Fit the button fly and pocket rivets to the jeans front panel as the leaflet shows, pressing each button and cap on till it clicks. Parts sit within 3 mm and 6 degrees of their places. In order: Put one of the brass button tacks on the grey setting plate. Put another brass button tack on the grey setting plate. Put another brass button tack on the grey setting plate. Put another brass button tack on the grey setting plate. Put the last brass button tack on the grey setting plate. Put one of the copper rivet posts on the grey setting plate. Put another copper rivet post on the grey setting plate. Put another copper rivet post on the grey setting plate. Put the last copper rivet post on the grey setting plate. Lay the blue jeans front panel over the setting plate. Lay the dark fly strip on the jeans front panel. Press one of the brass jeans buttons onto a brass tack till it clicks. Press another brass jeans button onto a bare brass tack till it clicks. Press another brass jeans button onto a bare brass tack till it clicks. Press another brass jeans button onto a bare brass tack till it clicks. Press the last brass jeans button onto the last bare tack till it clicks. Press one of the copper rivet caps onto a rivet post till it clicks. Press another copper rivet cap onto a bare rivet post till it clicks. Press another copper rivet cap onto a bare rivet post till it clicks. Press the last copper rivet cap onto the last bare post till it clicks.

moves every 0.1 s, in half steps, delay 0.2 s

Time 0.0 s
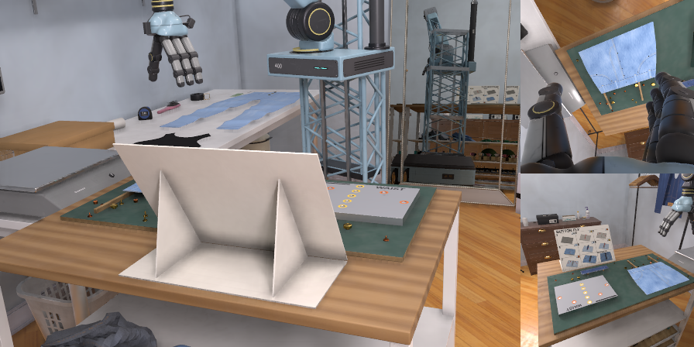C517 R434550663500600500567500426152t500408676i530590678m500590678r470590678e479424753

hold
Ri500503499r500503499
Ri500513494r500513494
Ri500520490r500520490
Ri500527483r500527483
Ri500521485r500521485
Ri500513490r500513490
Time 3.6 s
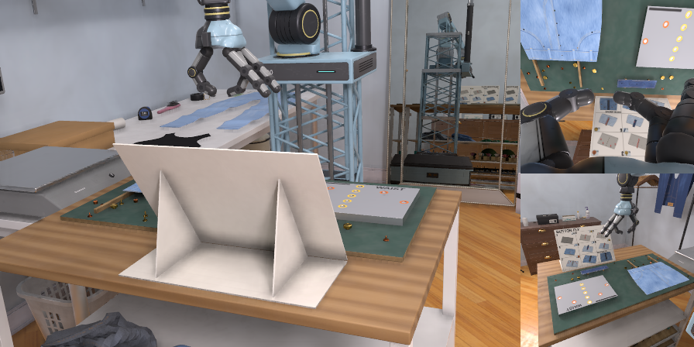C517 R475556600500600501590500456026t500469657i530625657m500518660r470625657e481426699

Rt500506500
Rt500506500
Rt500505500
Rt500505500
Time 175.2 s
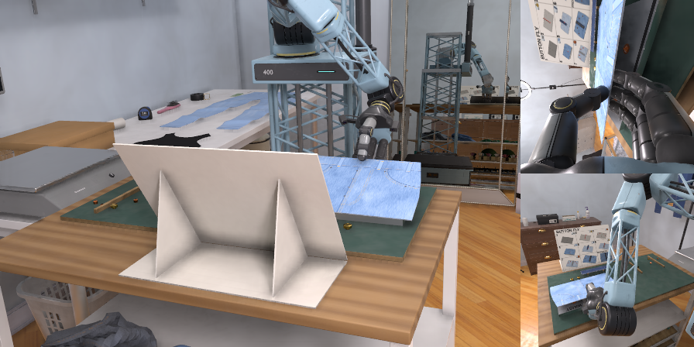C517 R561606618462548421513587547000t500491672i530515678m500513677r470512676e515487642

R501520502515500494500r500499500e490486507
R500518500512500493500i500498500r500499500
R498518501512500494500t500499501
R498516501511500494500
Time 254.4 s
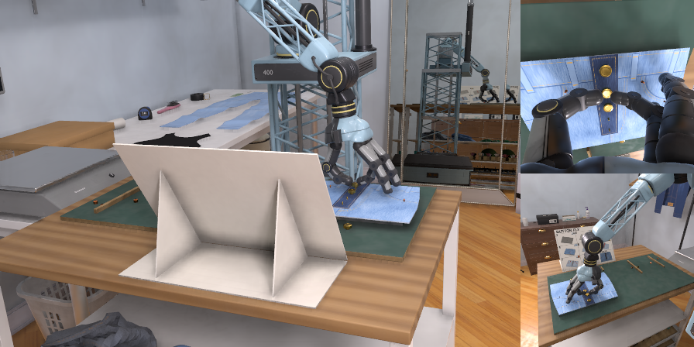C517 R553618602512599492584486448010t500481658i530595676m500515660r470594676e474474660

R498504501
R500506500
R500506500
R500500500
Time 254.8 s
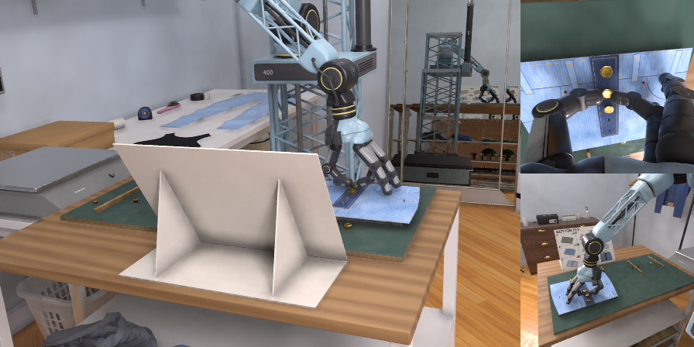C517 R553619602512599492584486448011t500481658i530595676m500515660r470594676e474474660

hold
hold
hold
hold
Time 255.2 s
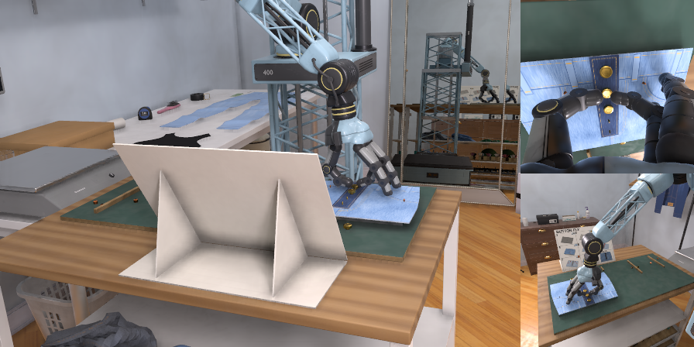C517 R553619602512599492584486448010t500481658i530595676m500515660r470594676e474474660

hold
Rt500504499m500493496
R498498501t500501500m500498499
Rt500499500m500501500
R500498500
Rt500498500m500501500
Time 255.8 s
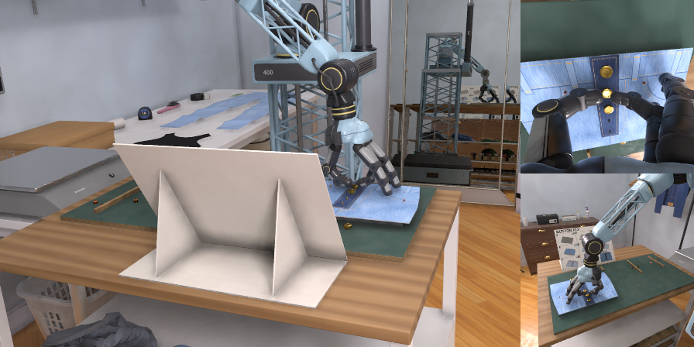C517 R553619602512599492584486448011t500481658i530595676m500516661r470594676e474474660

Rt500498500m500502500
Rt500496500i500512494m500505500r500513494
Rt500498500i500517491r500517491
Ri500520487r500517490
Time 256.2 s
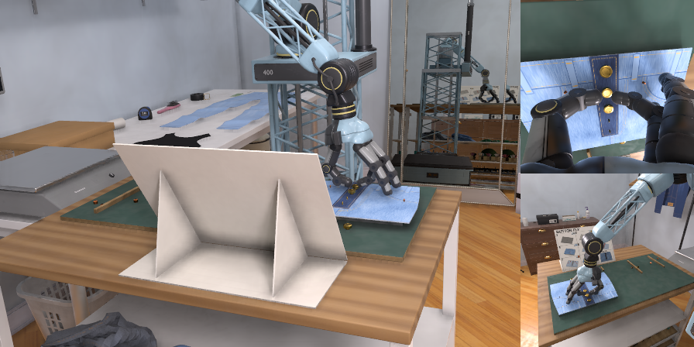C517 R553619602512599492584486448016t500479658i530598675m500518660r470597675e474474660

Ri500515490r500516489
Ri500512490r500514490
R500496500i500508493r500510492
R500494500
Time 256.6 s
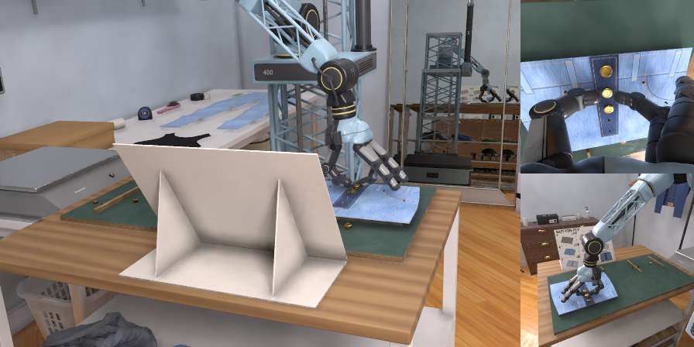C517 R553619602512599492584486448020t500477658i530619661m500521661r470619661e474474660

R500494500i500503498
hold
hold
R498496501
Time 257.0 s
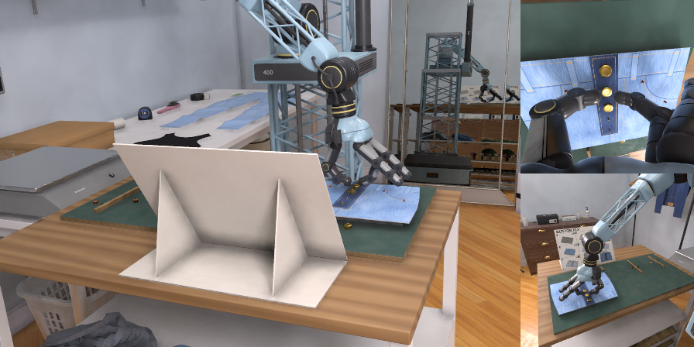C517 R553618602512599492584486448020t500477658i530625657m500521661r470624657e474474660

R499492503
R501486502
R501484497
R495474482
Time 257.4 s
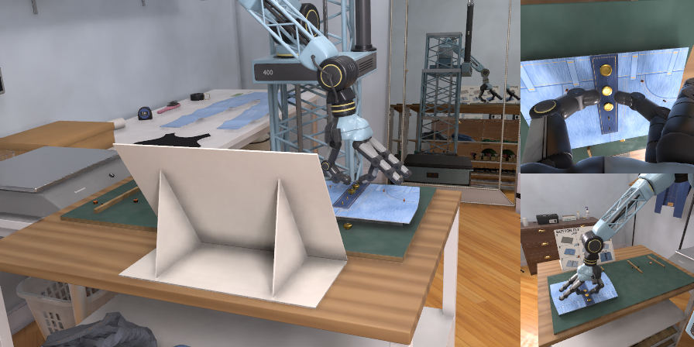C517 R553616602512599492584486448020t500477658i530625657m500521661r470624657e474472661

R489468461
R482474426500498500500e486528494
R475488400e488552481
R468498379502496499500e495564473
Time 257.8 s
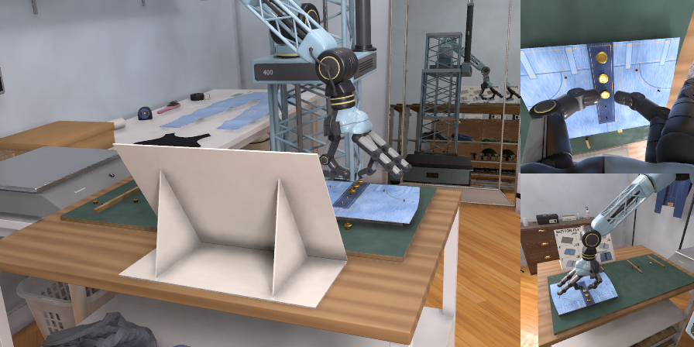C517 R551611594512599492585486449020t500477658i530625657m500521661r470624657e472473661

R466498371500496500500e509568466
R467502368498496501500e519572463
R470510374e529574460
R474530399498498501500
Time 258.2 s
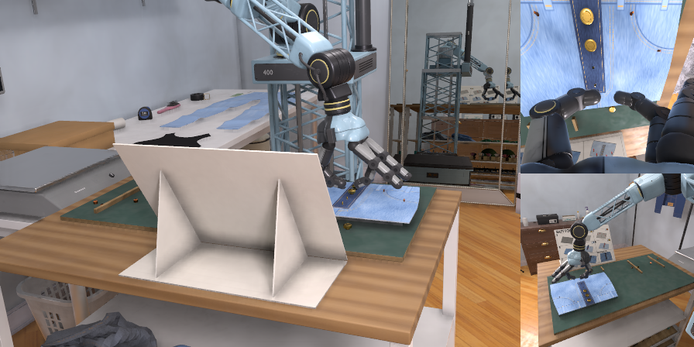C517 R544610568512599494586486451020t500477658i530625657m500521661r470624657e473488654

R483546432
R490548464
R497536486
R501520497
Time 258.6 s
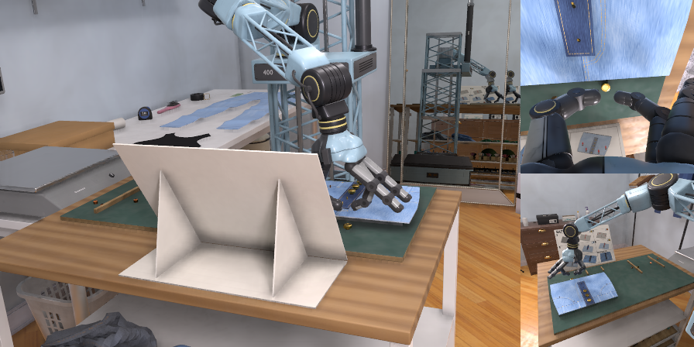C517 R540618552513599495586487452020t500477658i530625657m500521661r470624657e479502648

hold
hold
hold
hold
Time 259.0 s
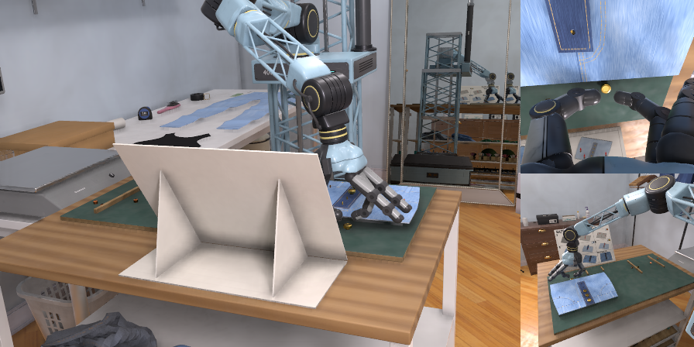C517 R540621552512599494587486452020t500477658i530625657m500521661r470624657e479503647

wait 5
R500502500
R498508501500498500500
R498512501
R500512500
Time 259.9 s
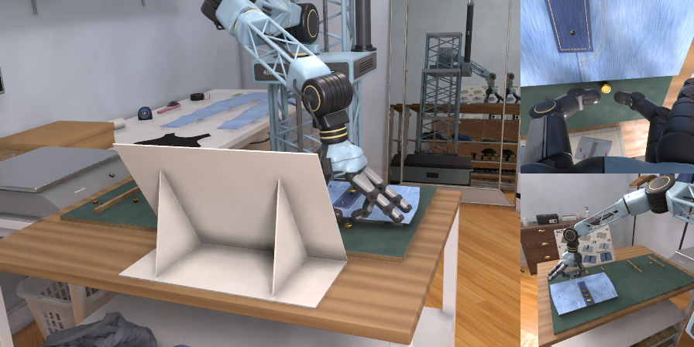C517 R540621552512599493587486452020t500477658i530625657m500521661r470624657e479503647

R500510500
R500510500
R500510500
R500510500
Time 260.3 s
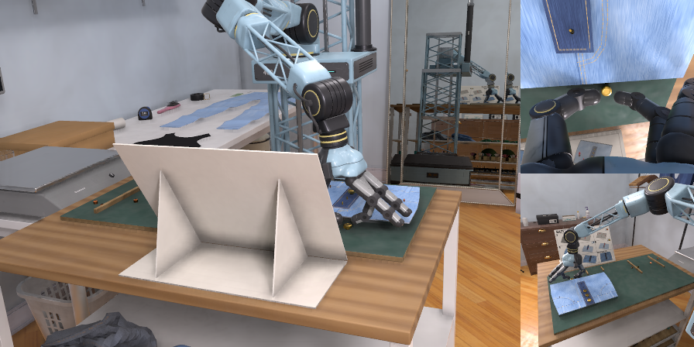C517 R540624552512599494587486452020t500477658i530625657m500521661r470624657e480505647

R500510500
R498510501
R500508500
R500500500
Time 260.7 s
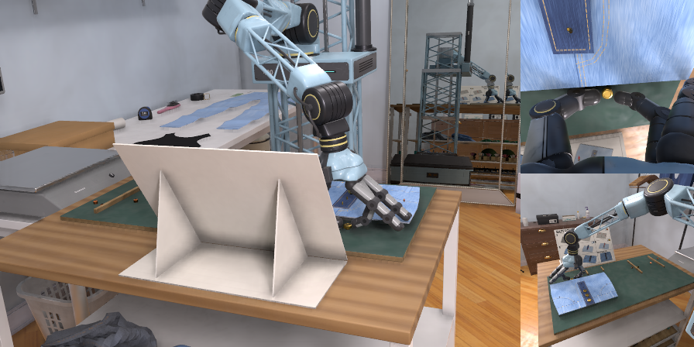C517 R540626552512599494587486452020t500478658i530625657m500521661r470624657e480506647

hold
hold
Rt500499500
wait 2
R500496500
R500494500t500499501
hold
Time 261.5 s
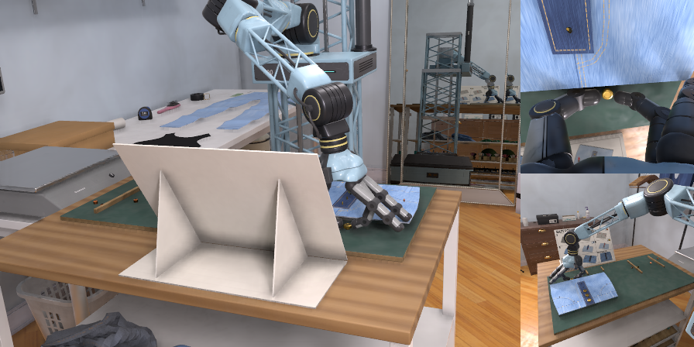C517 R540626552512599494587486452020t500477657i530625657m500521661r470624657e480506647

Rt500501500m500498499
Rt500505500m500494500
hold
Rt500505500m500495500
